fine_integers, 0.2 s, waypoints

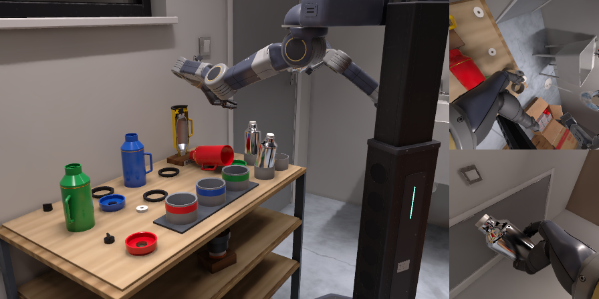R 512 -135 447, 79 -41 -46, 56 17 81, 63, tips 15 11 124, 24 90 126, 7 89 125, -11 43 56, -22 42 51. L 568 200 315, -56 -82 -14, -52 22 82, 96, tips 15 12 123, 23 -106 124, 6 -107 125, -10 -40 66, -21 -39 59. Base. Camera -903 899 615, 87 -39 -31, -41 -91 -1
51152,-13514,44728,15066,14236,4146,6320,1509,1114,12450,2394,8951,12556,706,8917,12530,-1050,4301,5581,-2212,4198,5108,56778,20003,31514,14198,-9551,-77,9600,1488,1213,12303,2332,-10617,12414,590,-10655,12544,-956,-4030,6558,-2127,-3893,5921,0,0,0

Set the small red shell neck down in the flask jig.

51146,-13492,44763,15070,14226,4165,4826,2024,6219,10645,2145,6138,12255,616,6202,11930,-1071,4331,5553,-2143,4114,5074,57043,20590,30437,14265,-11284,-84,9600,1504,1243,12242,2324,-10615,12426,583,-10676,12541,-960,-4020,6560,-2123,-3911,5887,-7,-32,1
